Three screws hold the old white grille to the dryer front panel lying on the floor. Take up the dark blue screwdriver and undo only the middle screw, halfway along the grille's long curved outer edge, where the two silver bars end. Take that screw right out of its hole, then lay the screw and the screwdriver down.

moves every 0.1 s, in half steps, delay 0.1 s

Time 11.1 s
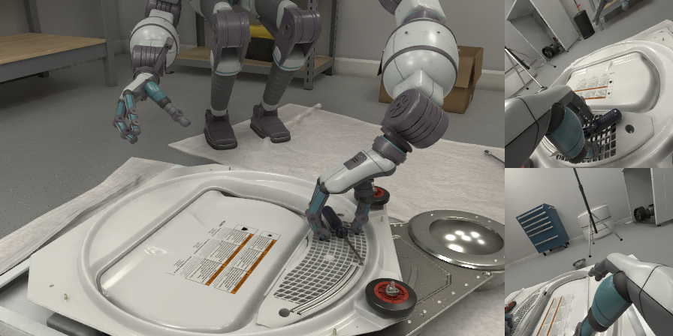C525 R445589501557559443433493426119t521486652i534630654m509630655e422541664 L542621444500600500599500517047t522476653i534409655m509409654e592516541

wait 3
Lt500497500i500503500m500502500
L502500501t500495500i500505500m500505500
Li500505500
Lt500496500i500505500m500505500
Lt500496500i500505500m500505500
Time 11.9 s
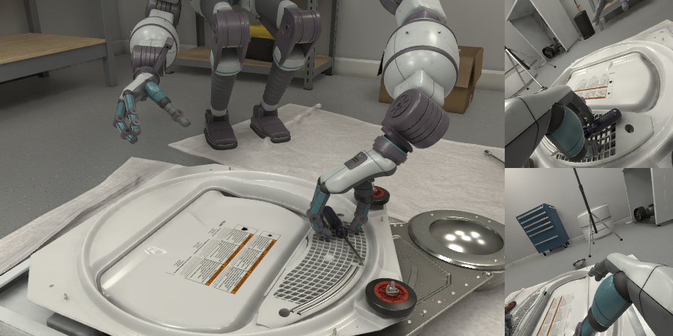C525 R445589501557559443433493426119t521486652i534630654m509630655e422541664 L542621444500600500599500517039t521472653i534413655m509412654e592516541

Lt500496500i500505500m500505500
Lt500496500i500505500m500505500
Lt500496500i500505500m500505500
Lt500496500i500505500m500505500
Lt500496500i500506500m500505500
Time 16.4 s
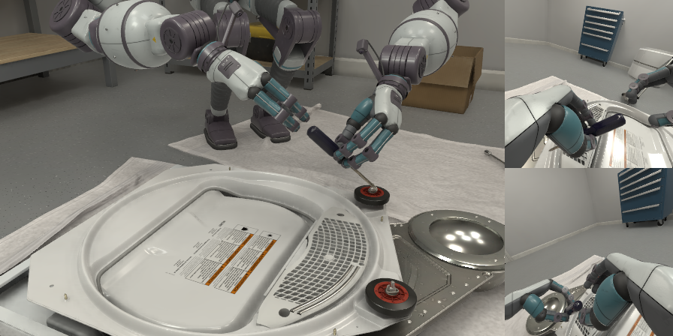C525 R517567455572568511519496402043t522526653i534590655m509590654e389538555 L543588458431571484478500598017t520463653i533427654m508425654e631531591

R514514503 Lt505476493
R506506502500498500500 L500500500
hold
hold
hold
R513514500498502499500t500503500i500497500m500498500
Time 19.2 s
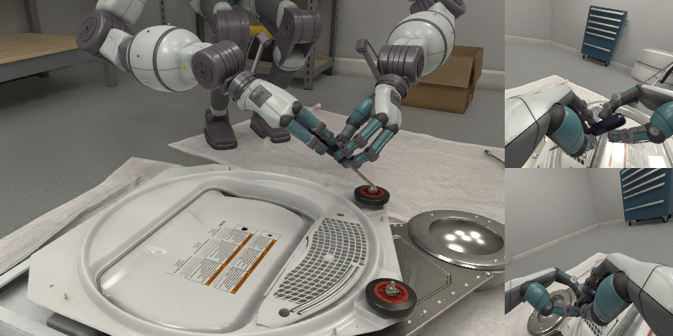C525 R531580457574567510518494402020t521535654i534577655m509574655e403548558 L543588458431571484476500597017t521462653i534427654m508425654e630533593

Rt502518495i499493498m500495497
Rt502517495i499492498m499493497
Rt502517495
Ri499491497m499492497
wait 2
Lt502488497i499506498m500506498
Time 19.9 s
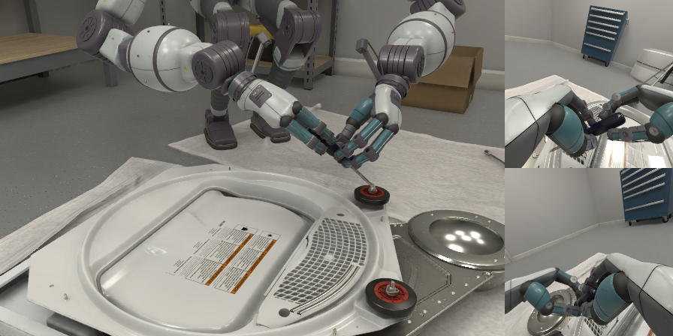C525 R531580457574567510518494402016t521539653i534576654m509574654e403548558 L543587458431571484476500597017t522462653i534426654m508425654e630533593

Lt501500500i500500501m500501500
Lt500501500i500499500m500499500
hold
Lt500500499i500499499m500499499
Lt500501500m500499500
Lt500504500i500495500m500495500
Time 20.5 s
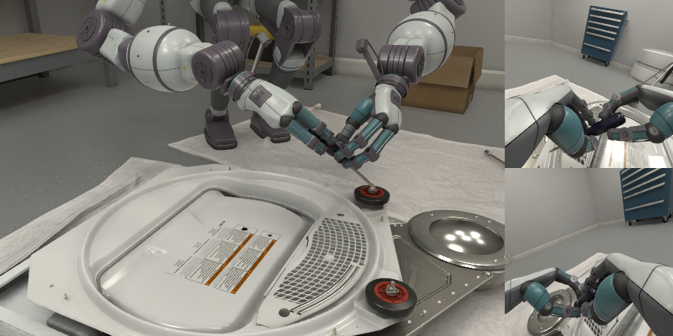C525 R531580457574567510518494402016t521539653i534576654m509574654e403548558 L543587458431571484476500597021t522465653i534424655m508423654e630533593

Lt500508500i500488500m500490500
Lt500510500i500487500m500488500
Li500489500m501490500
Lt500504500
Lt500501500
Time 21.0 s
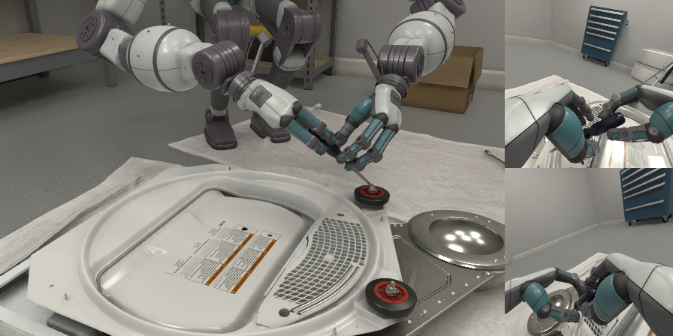C525 R531580457574567510518494402016t521539653i534576654m509574654e403548558 L543587458431571484476500597045t521475653i534410654m509410654e630533593

hold
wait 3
L504496501
L509490503
L518480504
L525474506
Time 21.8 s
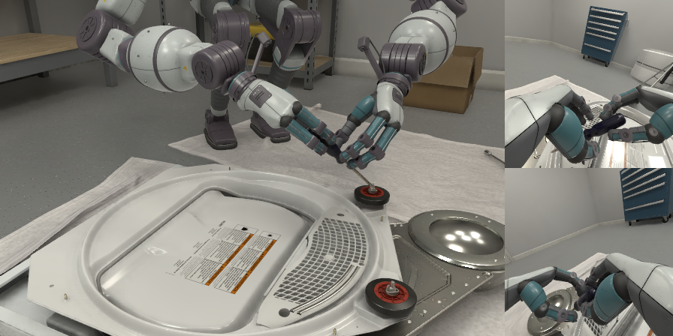C525 R531580457574567510518494402016t521539653i534576654m509574654e403548558 L544586459431571483476500597047t521475653i534409655m509408654e631532593

R503498499501502503500 L535468508
R506496494503508505500 L543462510
R508494488506514508500 L555464512
R510492482507522511500t502518495i498490497 L566474516e550454521
R513490475510528514500t502521494i498489497m500492497 L578492518e553450524
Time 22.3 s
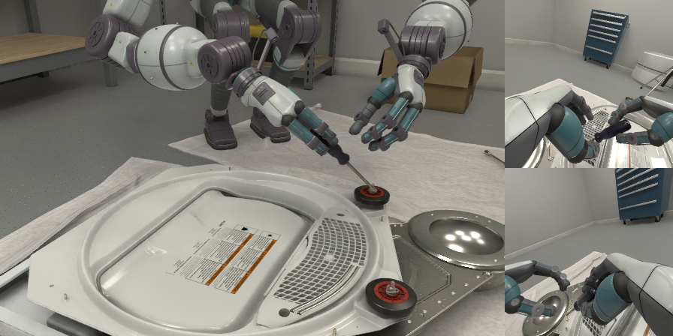C525 R532579455572569507511498401016t521539653i534576654m509574654e408551559 L556577461431571483476500597047t521475653i534409655m509408654e639526597

R518486472511534516500t502523493i497488496m500491496 L586508520e551450525
R520484466514538521500t502524492i497487495m500490495 L584516519e543454523
R521484463515542524500 L574514518e536456518
R522482459516544527500 L561512514e529464514
R524482459516546527500e612500453 L547510511500500500500e522472509
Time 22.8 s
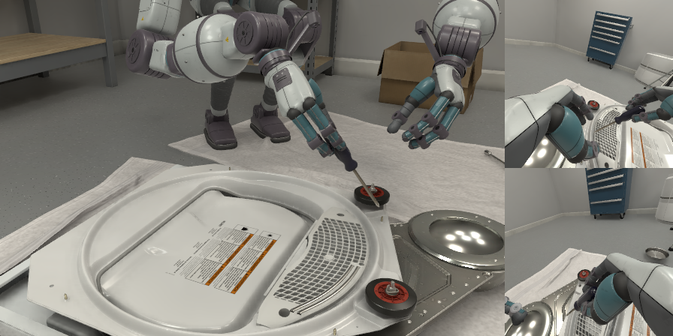C525 R536577446559580494477510403015t522539653i533576654m509574654e432559561 L576579466431571483476500597047t521475653i534409655m509408654e651514603

R526482460516546527500e588480424 L529506508e513482506
R526484460516544527500e568462402 L514502503e506492502
R525482458516544527500e562450390 L502502501500500500500e502500501
R523484457516546527500e569442392
R523482457516544527500e591442410
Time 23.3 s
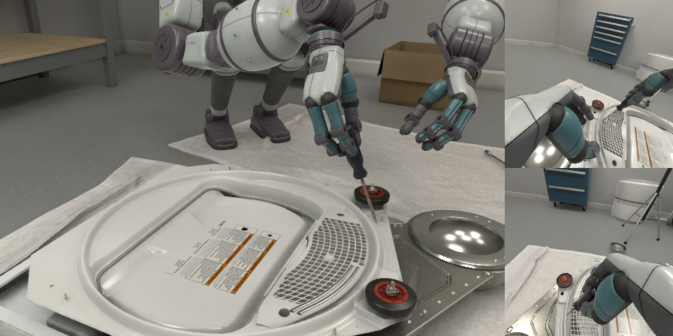C525 R541573435536592488438514423015t522539653i533576654m509574654e454554541 L582581467431571483476500597047t521475653i534409655m509408654e654510604

R523482457517544525500e608442428 L500500500
R522484459518542523500e609440439
R521488463516538522500
R520498466512534521500
R518512470511530518500
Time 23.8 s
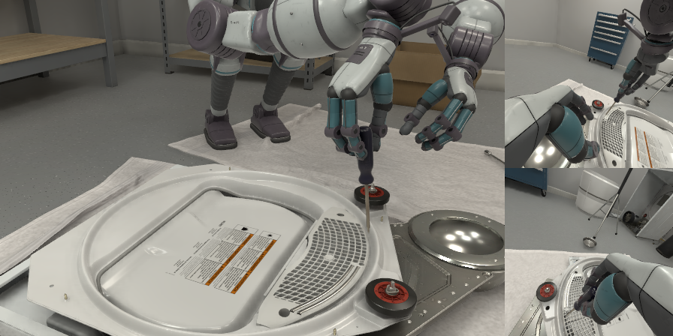C525 R545570425513599493412509454015t522539653i533576654m509574654e480538523 L582581467431571483476500597047t521475653i534409655m509408654e654510604

R515522475510524514500e564444464
R511526478507520511500e545446464
R508526482505516510500e534448467
R506522487504512508500e530456474
R503512492503508505500e520472485
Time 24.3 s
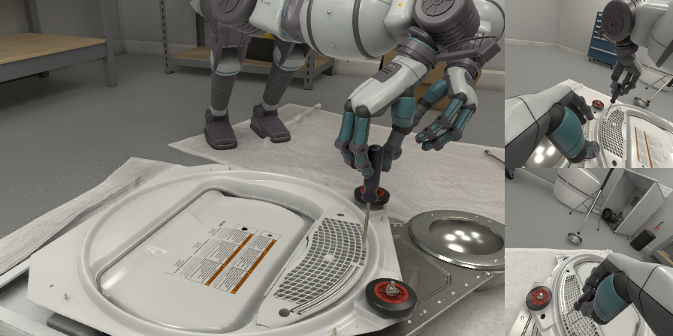C525 R548577420501600499404501472015t522539653i533576654m509574654e496523513 L582581467431571483476500597047t521475653i534409655m509408654e654510604

R501504496
hold
Rt501517495i499489497m499493497
Rt501516495i499490497
hold
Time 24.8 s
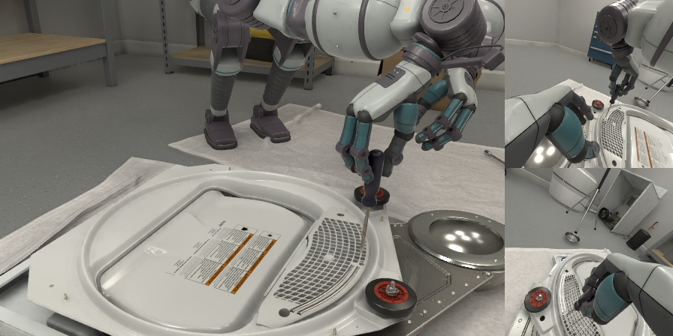C525 R548578419499600500403499475015t522539653i534576654m509574654e499519511 L582581467431571483476500597047t521475653i534409655m509408654e654510604

hold
R500502500
R501506498e497494495
R503508499e497492491
R501508496t501518495i498489497e496490488
R501510496t501516496i498490497m500494498e498492493
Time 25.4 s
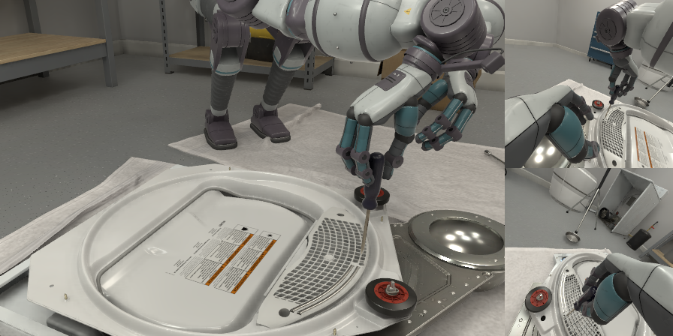C525 R549579419499600500403499475015t522539653i534576654m509574654e498519510 L582581467431571483476500597047t521475653i534409655m509408654e654510604

R501510496t501517495i498489497m500493498e500492494
R503510499t501516495i498490496m500494497e500492494
R501510498t501518495m500493497e496494492
R498510499t501520494i498488496m500492496e494496494
R500510500t502523492i498487496m499491496e496496494
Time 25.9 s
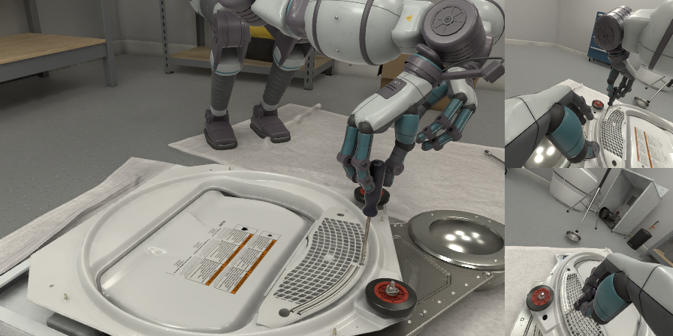C525 R549582418499600500403499475016t521539653i534576654m509574654e498516509 L582581467431571483476500597047t521475653i534409655m509408654e654510604

R500510500t502524492i498486496m499490496e497494495
R502510501e497494495
R500510500e497494495
R500500500
hold
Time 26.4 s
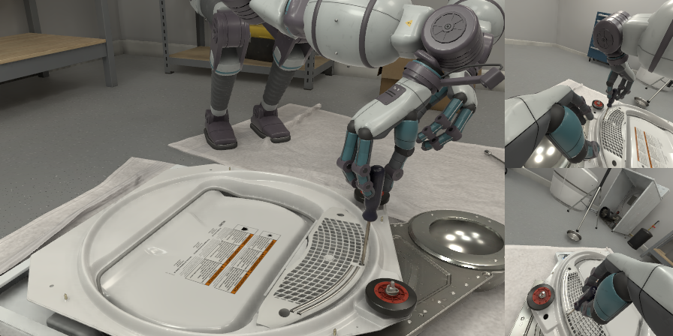C525 R549584418499600500403499475015t522539653i534576655m508574654e497515507 L582581468431571483476500597047t521475653i534409655m509408654e654510604

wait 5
R500502500
R500506500
R497508501
R494510504
R490510505
R489512507
R490512505502494501500
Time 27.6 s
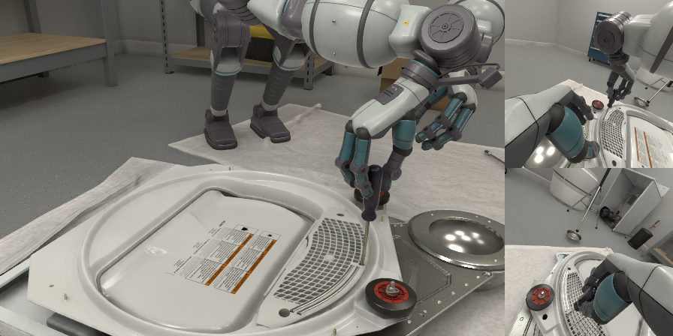C525 R548584418500600500403500474015t522539653i534576655m508574654e496516507 L582580468431571483476500597047t521475653i534409655m509408654e654510604

R494514504502484501500
R497514503502474501500
R499512504502468501500i497486494m500492496
R497514501502466501500
R497514501501466498500
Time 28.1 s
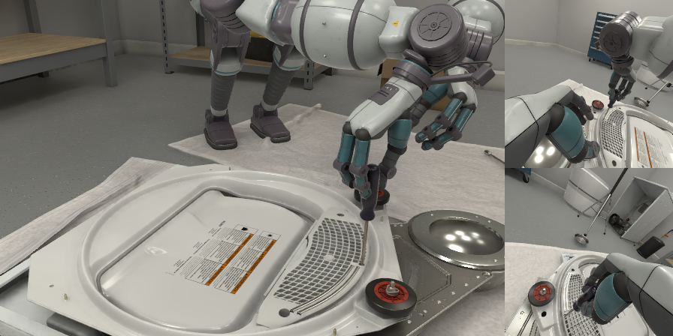C525 R547585419500600500409500459013t521540653i534576654m508572653e488521508 L582580468431571483476500597047t521475653i534409655m509408654e654510604

R497512501501466498500i498485495m500495498
R497512503502464501500
R499514504502464501500
R497514501502464501500
R499514504503464499500t498523492m500498499
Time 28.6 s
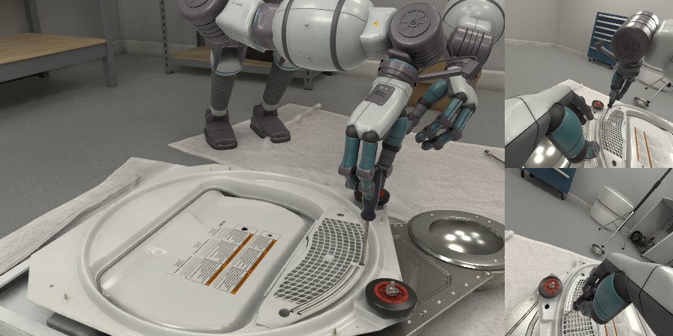C525 R547585419500600500426499433013t524540653i533577654m509570652e477525508 L582580468431571483476500597047t521475653i534409655m509408654e654510604

R499514504503464499500
R497516503502464501500
R497514501502464501500t495523492i498482494m500499500
R499514504502470501500
R499514504503478499500
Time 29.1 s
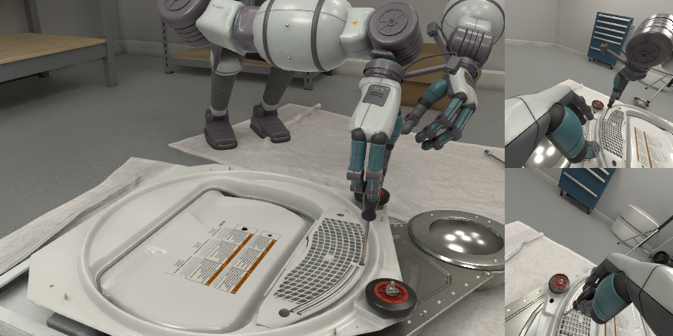C525 R547585419499600500449500414012t526541653i534579655m509568651e466527508 L582580468431571483476500597047t521475653i534409655m509408654e654510604

R497514501501484498500t492521492m500501501
R497514501500486500500
R499514504502486501500
R499514502502486501500t490519493i496480493
R497516501503480499500
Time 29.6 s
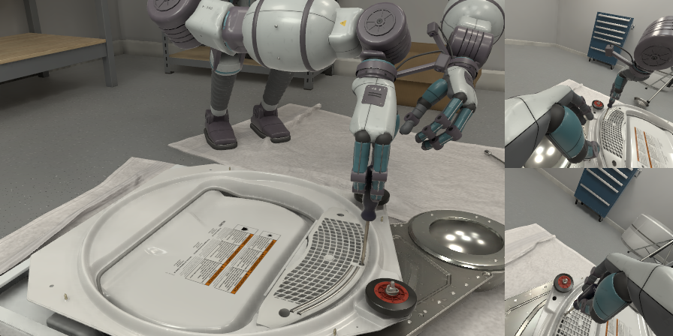C525 R547585419499600500462500408010t527543652i535579655m508568651e461528508 L582580468431571483476500597047t521475653i534409655m509408654e654510604

R499516504503472499500
R497514503500474500500
Rt488519493m501502502
hold
hold
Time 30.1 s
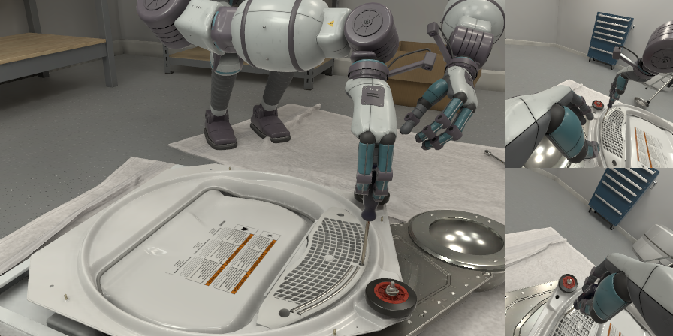C525 R547585419500600499477499403010t528543652i535579655m508567651e456528508 L582580468431571483476500597047t521475653i534409655m509408654e654510604

R497514503502494501500
R499516504502484501500t486519493
R499516502502474501500
R499514502502468501500
R497516503502466501500
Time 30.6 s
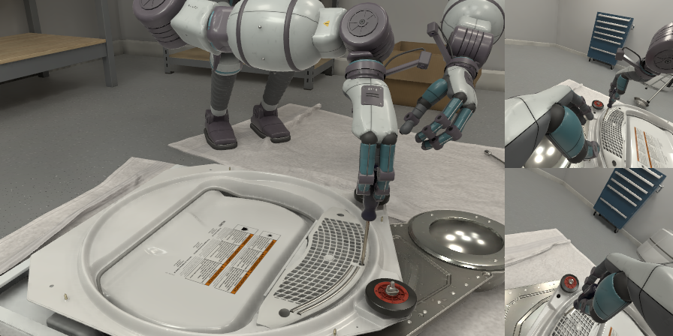C525 R547585419499600500485500401010t527542652i535579655m508567651e453527508 L582580468431571483476500597047t521475653i534409655m509408654e654510604

R497516503502464501500
R497516503503464499500
R497514501503466499500i495484494m501497499
R499514504503466499500t499517494m501492498
R497514503502466501500t504517494i496487495m501490496
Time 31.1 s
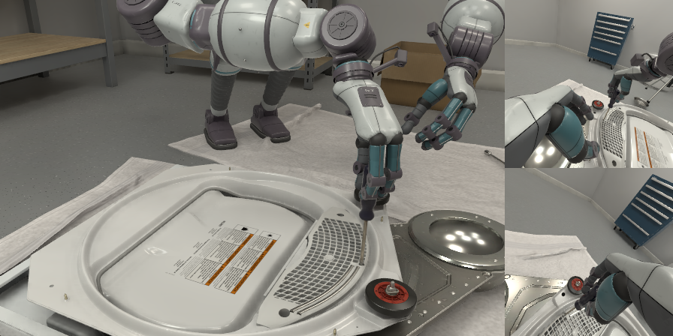C525 R547585419499600499515500401011t512543651i535574653m508576655e445526507 L582580468431571483476500597047t521475653i534409655m509408654e654510604

R497514503502470501500
R497514501503482499500t507518494
R497512501503492499500
Rt508519495i496487495m501491497
Rt509519495
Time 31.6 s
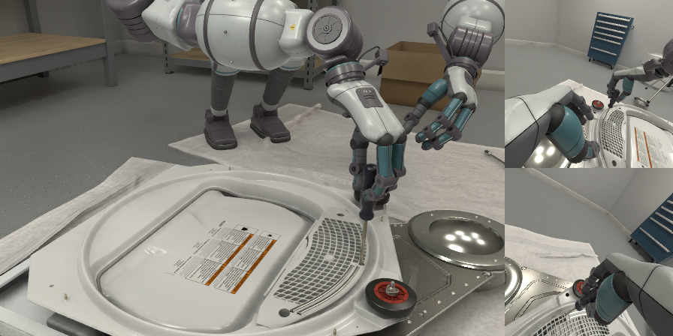C525 R547585419499600499535499406011t512542651i535573653m508576655e441524506 L582580468431571483476500597047t521475653i534409655m509408654e654510604

Rt509516496i496488496m501492498
Rt509512497i497491497m501494498
R497510501t509509498i498493498m501495498
Rt509507499i498494498m501496498
R497508501t507505499i498495498
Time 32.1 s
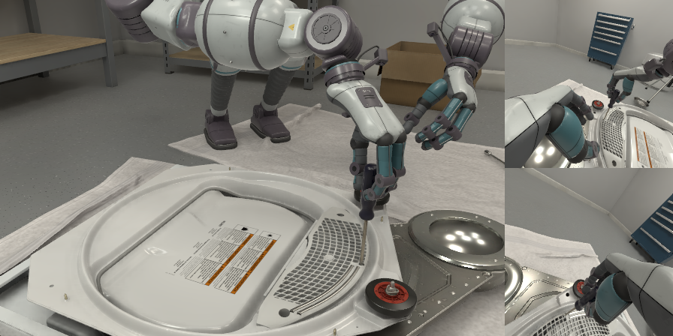C525 R547585419499600499536500407013t515541652i534574654m508575655e440524506 L582580468431571483476500597047t521475653i534409655m509408654e654510604

Ri498495499m501497499
Rt503504499i498495499
Ri498496499m500499499
Rt502504500
hold
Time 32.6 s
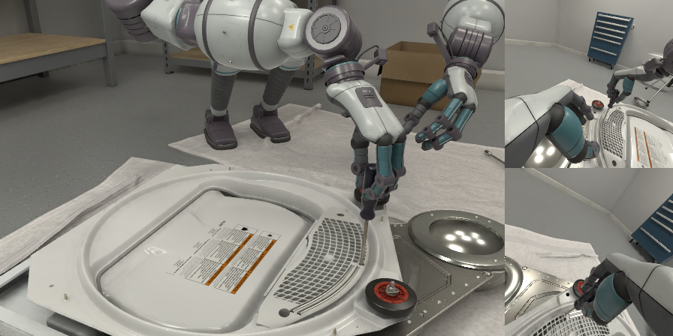C525 R547585419500600500536500407015t520540652i535576654m509574654e440524506 L582581468431571483476500597047t521475653i534409655m509408654e654510604

R499508502t502503500i498496499
Rt502506498i498494498m501498499
R499512502t502513496i497491497m501495498
Rt503519494i497488496m500492497
R499512502
R499512502502498501500
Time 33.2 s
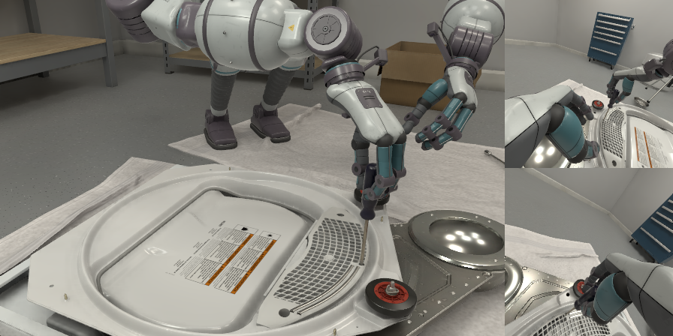C525 R547585419500600499535500407014t521540653i534576654m508573654e440524506 L582580468431571483476500597047t521475653i534409655m509408654e654510604

R499512502502488501500
R499512502501474503500i497488496
R499512504501454503500t502519494
R497514503502438501500
R494512500502430501500
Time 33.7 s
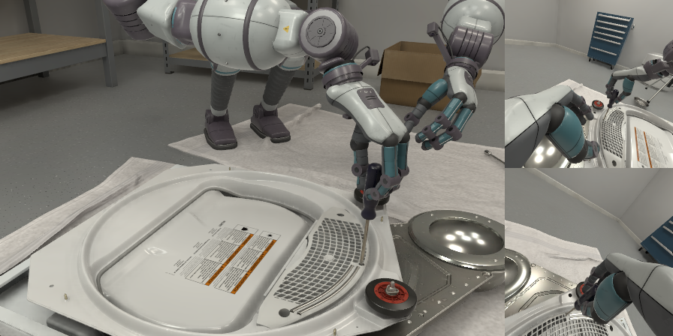C525 R548585419499600499552500415014t521540653i534576654m508573654e438521504 L582580468431571483476500597047t521475653i534409655m509408654e654510604

R496512501504430501500
R496512501504430501500
R496514501504430499500
R496514501503430499500
R497512501502432501500
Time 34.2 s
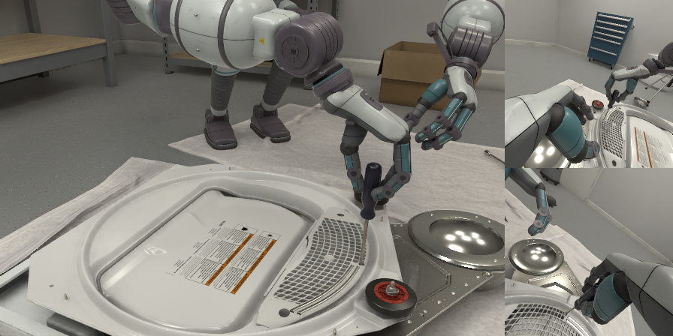C525 R548585419499600499593501462013t521540653i534576654m508573653e438513498 L582580468431571483476500597047t521475653i534409655m509408654e654510604

R497512501502438501500
R499514502504450501500
R497512501503472503500
R497512501501490503500
hold
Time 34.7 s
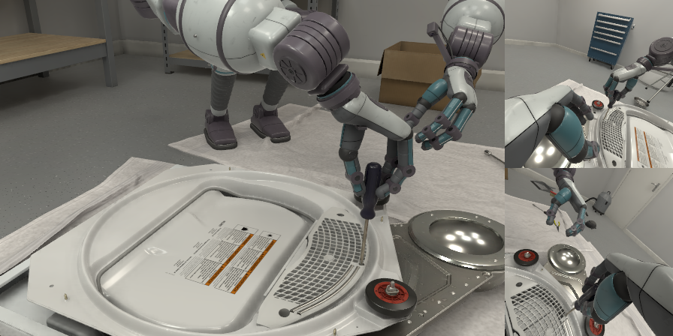C525 R548585419500600499600500508013t521540653i534576654m508573653e449510495 L582580467431571483476500597047t521475653i534409655m509408654e654510604

hold
R497500501
R497488501501504503500
R498482499501528503500
R501482498499556502500
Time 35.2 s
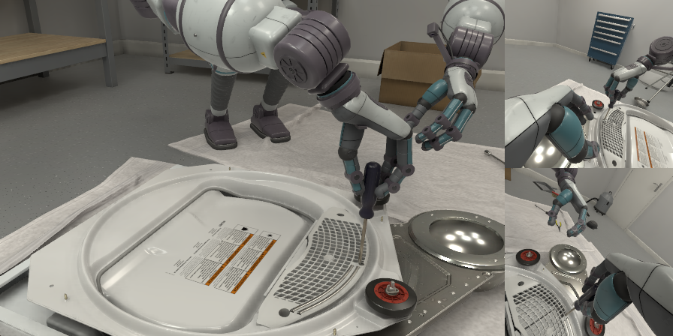C525 R547585419499600499600501508014t521540653i534576654m508573654e448510495 L582581467431571483476500597047t521475653i534409655m509408654e654510604

R500492500498568499500e441518518
R502498501499570497500e453522520
R503498499498570499500
R503498499498568499500
R503498499498570499500
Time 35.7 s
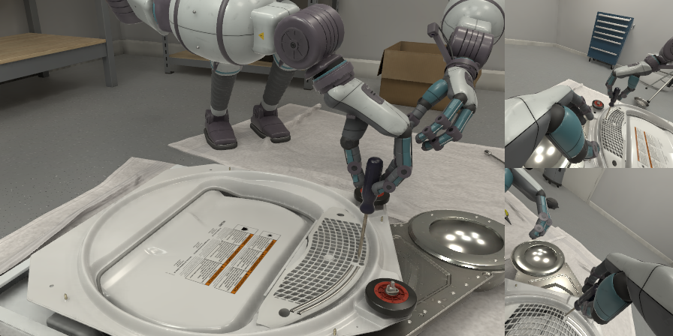C525 R547583419498600500588502453013t521540653i534576654m508573654e437513498 L582581467431571483476500597047t521475653i534409655m509408654e654510604

R503500499498570499500
R504498499497576501500
R503498499497586501500
R503500497497596501500e568540523
R503500497497604501500
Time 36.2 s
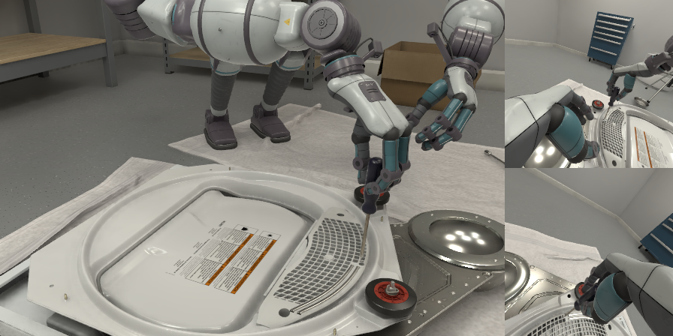C525 R548582418499600501538502408013t521540653i534576654m508573654e441523505 L582581467431571483476500597047t521475653i534409655m509408654e654510604

R503498497497608503500i497487496m501494498e611522516
R503498497499610504500
R503498497499610504500e639492506
R504500499499610504500
R503500497499608504500
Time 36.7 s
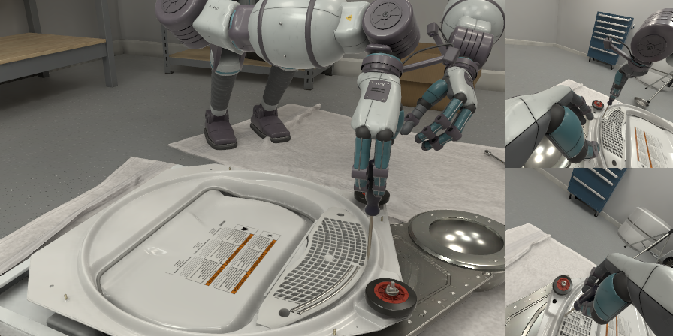C525 R548583417502600502445502416014t521540653i535576654m509573654e469527509 L582581467431571483476500597047t521475653i534409655m509408654e654510604

R503500497499600504500
R502502501499590504500e618418480
R503500503501576504500e596400471
R500496500501562503500
R500494500499540502500e559426486
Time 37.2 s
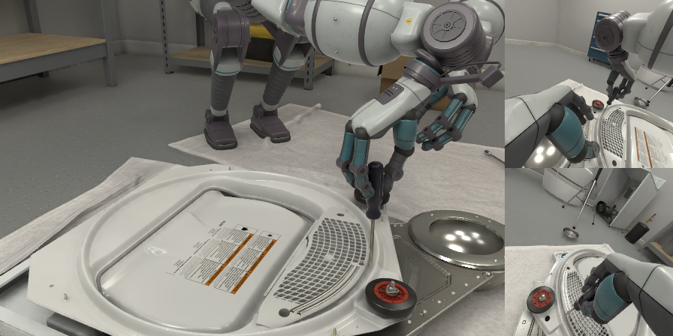C525 R549584417502600500401502487014t521540653i535576654m509573654e501511506 L582581467431571483476500597047t521475653i534409655m509408654e654510604

hold
hold
hold
hold
R496498507
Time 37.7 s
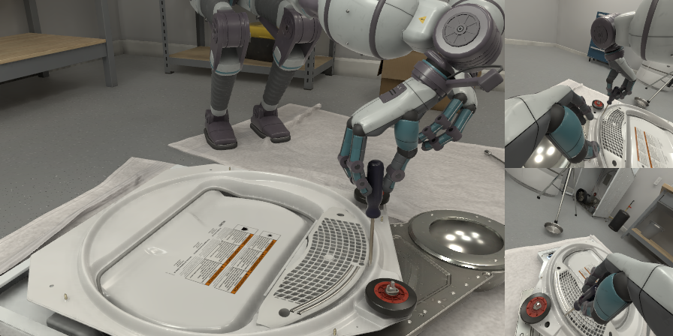C525 R549583417501600499400501505014t521540653i535576654m509573654e508502504 L582581467431571483476500597047t521475653i534409655m509408654e654510604

R489500513
R487502515e457530496
R491500514e466520493
Rt502518494i496486495m500494497
hold
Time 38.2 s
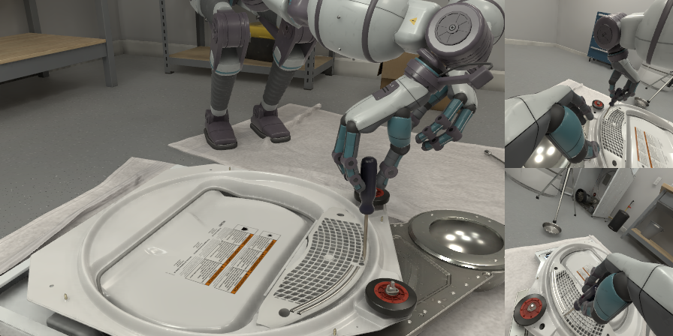C525 R547583420501600499400501504014t521540653i534576654m509573654e501508504 L582581468431571483476500597047t521475653i534409655m509408654e654510604

hold
L500500500
hold
R498500499
hold
R500500500
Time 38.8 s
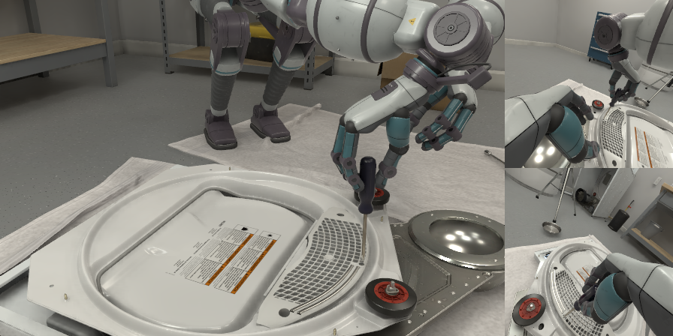C525 R546583420501600499400501504014t521540653i534576654m508573654e500508504 L582581467431571483476500597047t521475653i534409655m509408654e654510604

R500502500
R500504500
R497504501e496498494
R499504502e493492489
R498506499
R500508500
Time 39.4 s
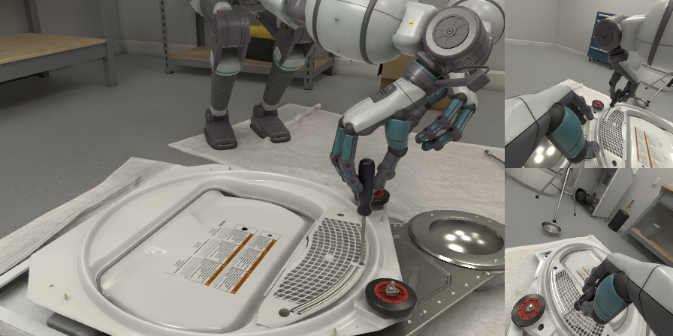C525 R546584420501600499400501505014t521540653i534576654m508573654e499507503 L582581467431571483476500597047t521475653i534409655m509408654e654510604

R500508500
R500506500e502492494
R500506500e500490494
R500500500e501504503
hold
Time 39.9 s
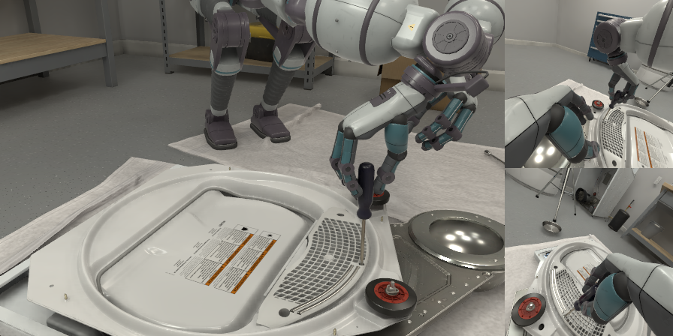C525 R546586420501600499400501504014t521540653i534576654m508573654e500506502 L582581468431571483476500597047t521475653i534409655m509408654e654510604

hold
hold
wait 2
R500502500
R500506500
R501510498
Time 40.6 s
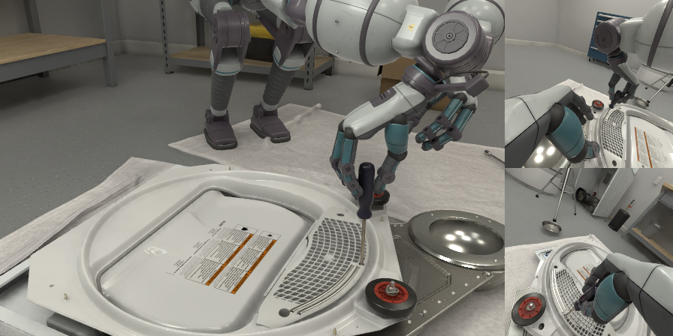C525 R546586420501600499400501504014t521540653i534576654m508573654e500507503 L582581467431571483476500597047t521475653i534409655m509408654e654510604

R503510497
R506508496
R506508496
R504508495500490500500
R503510497500466500500
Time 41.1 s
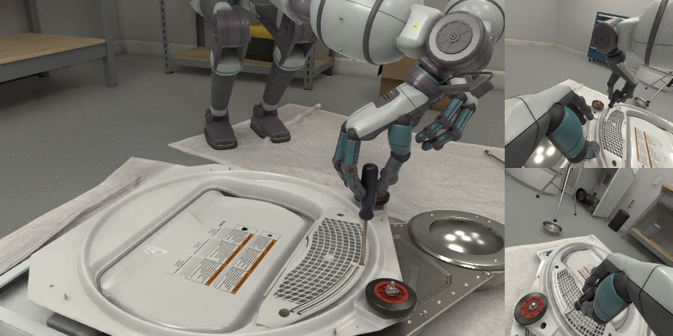C525 R547586419501600499400501504014t522540653i534576654m508573654e503504503 L582581467431571483476500597047t521475653i534409655m509408654e654510604

R501510498501442498500
R499510502499430497500
R499510502499426497500
R499512504501424498500
R499512504501422498500t500518495
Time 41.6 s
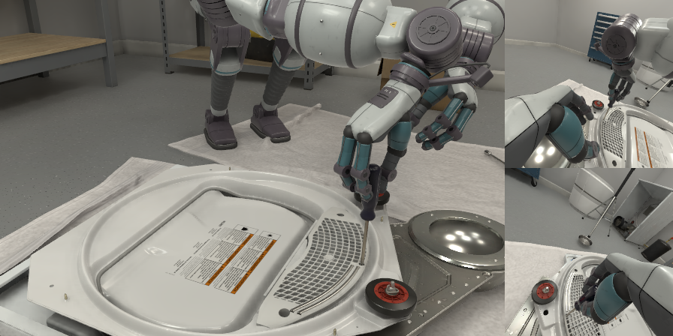C525 R548586418500600499413500451014t522540653i534576654m508573653e484515502 L582580468431571483476500597047t521475653i534409655m509408654e654510604

R499510504501422498500
R499510502501424498500
R499512502501424498500
R499512504501422498500
R497510503501422498500
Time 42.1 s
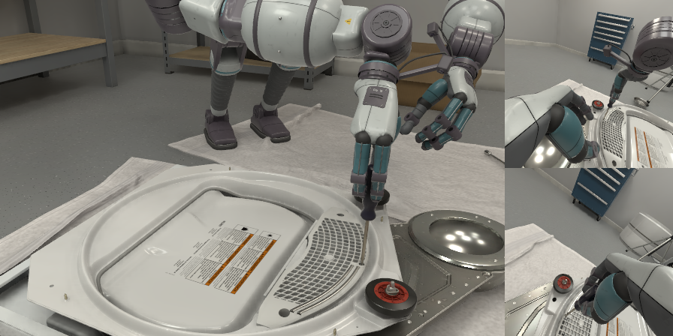C525 R548585418499600499465499406014t521540653i534576654m508573654e459519500 L582580468431571483476500597047t521475653i534409655m509408654e654510604

R497512503501424496500
R497512503501424496500
R497512503501422498500
R497512503503422499500
R497512503503424499500
